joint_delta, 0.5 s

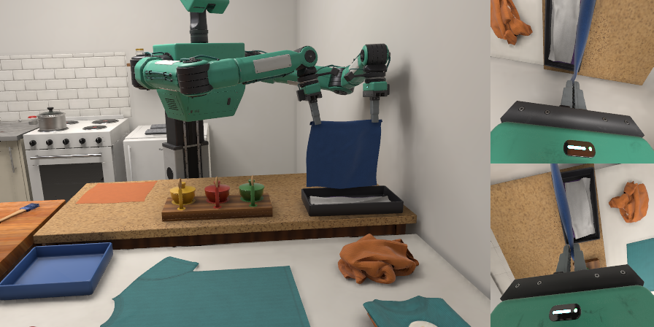R joints 88 6 -82 85 -103 89 23, 609 111 282, 20 11 -97, 81 -57 10, 8. L joints 77 36 -62 77 74 -102 91, 718 271 282, 8 -4 -100, -82 57 -9, 2. Torso joints 752. Base. Camera 1605 -915 503, -78 57 -25, 59 80 -3

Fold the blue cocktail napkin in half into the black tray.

R500500500500500500500498 L500500500500500500500501 B500500500
